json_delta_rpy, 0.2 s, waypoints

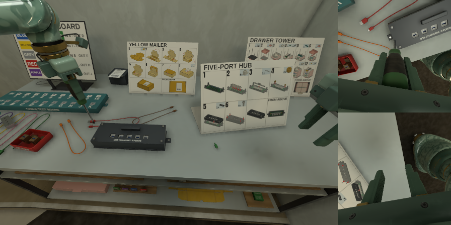R 377 -322 232, 0 0 -100, -100 0 0, 38. L 508 317 230, 0 1 -100, -58 -81 -1, 29. Base. Camera 175 4 467, 74 4 -68, 5 -100 0

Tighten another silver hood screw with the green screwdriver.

{"right": {"position": {"x": -0.5, "y": 0.8, "z": 0.7}, "rotation": {"roll": 0.1, "pitch": -0.2, "yaw": -0.3}}, "left": {"position": {"x": 8.0, "y": 0.4, "z": 0.0}, "rotation": {"roll": 0.0, "pitch": 0.0, "yaw": 28.5}, "grip": 0.17}, "base": {"forward": -0.1, "left": 0.4, "turn_left": 0.0}}
